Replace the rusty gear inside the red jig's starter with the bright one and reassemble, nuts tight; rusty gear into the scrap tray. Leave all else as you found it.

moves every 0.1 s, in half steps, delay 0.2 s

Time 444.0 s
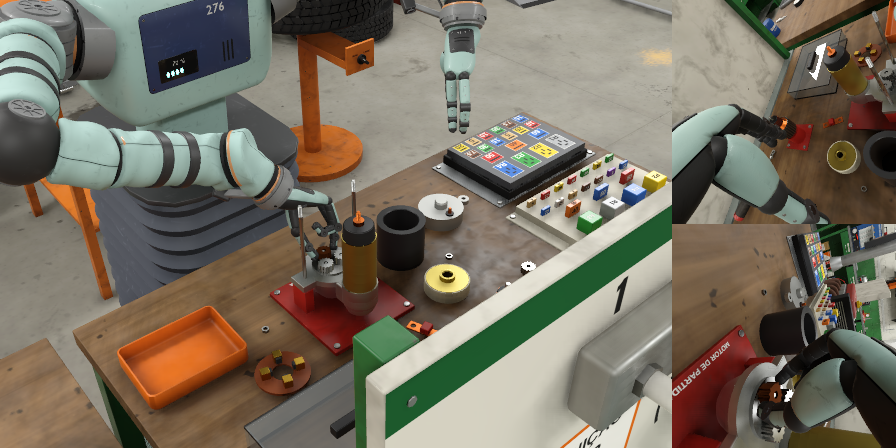C537 R491686471526591467578500562011t513523605i513556605m505537562e411612428 L540643495500600500502500600080t513507604i517416606m503414605e549579589

Ri500498500
Rt500506499i500498499
Rt500508498m500500497
Rt500507499
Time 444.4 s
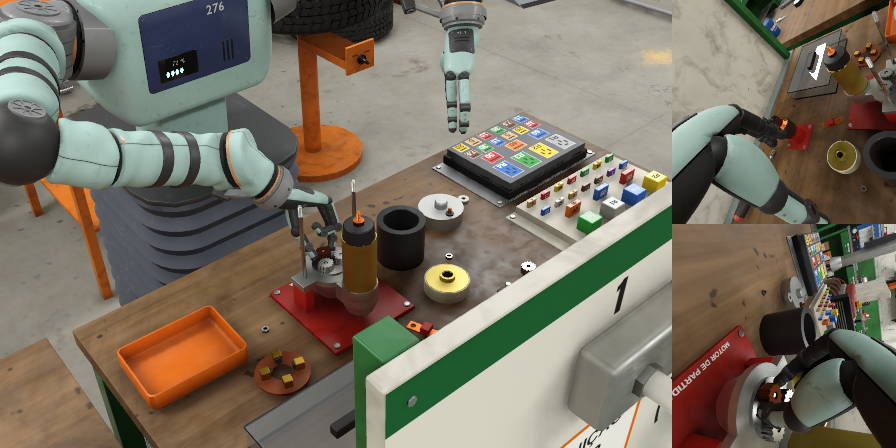C537 R491686471526591467578500562011t513521605i513553605m505537562e411612428 L540643495500600500502500600080t513507604i517416606m503414605e549579589

Rt500505499i500498499
Rm500500497
hold
Ri500497500
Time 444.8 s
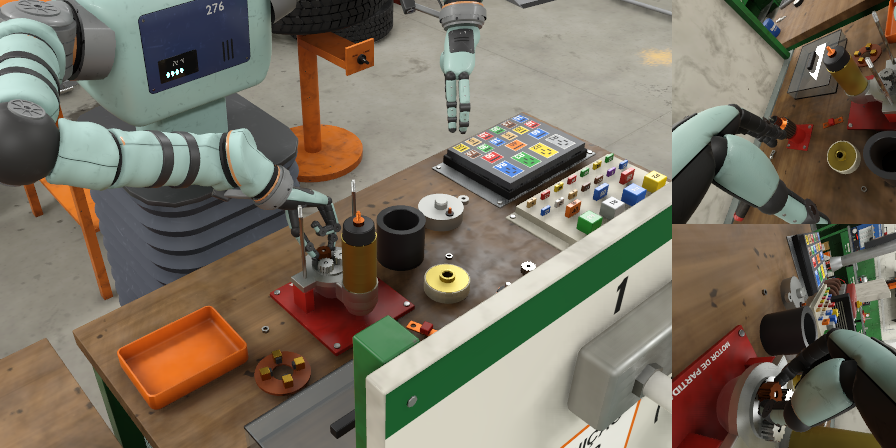C537 R491686471526591467578500562009t513524604i513554605m505537559e411612428 L539643495500600500502500600080t513507604i517416606m503414605e549579589

R498494502
R498488502
R500478502
R500468502t500505499i501495499m500500499
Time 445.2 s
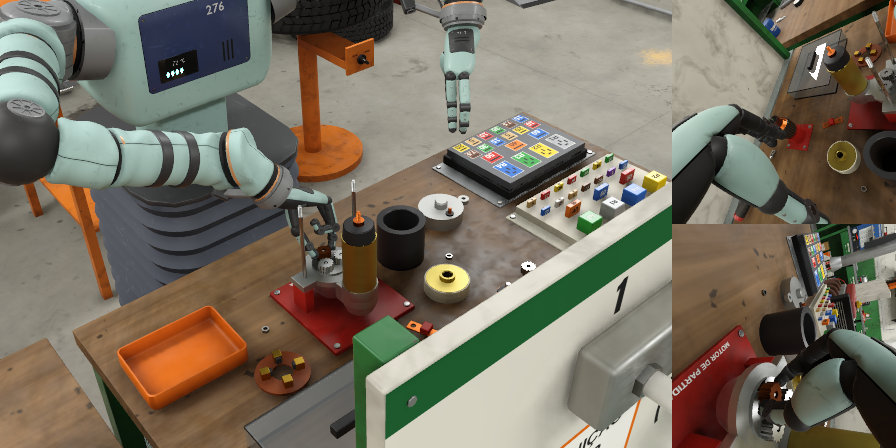C537 R491685471526591467578500562009t513524604i513554605m505537557e411611428 L539643495500600500502500600080t513507604i517416606m503414605e549579589

R498450502
R498436502t500505499
R498422502e492422511
R496410499t500506499i500495499m500500499e486412518
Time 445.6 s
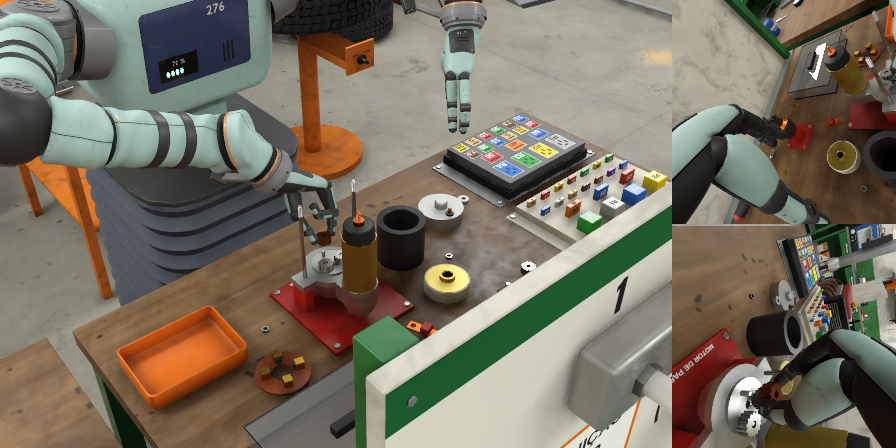C537 R491675471526591467578500562008t513525604i513554605m505537556e410602429 L540643495500600500502500600080t513507604i517416606m503414605e549579589

R493406497e475406522
R485410493i501494498
R467430480i501493498
R450452464t501507498i501492498m500501499
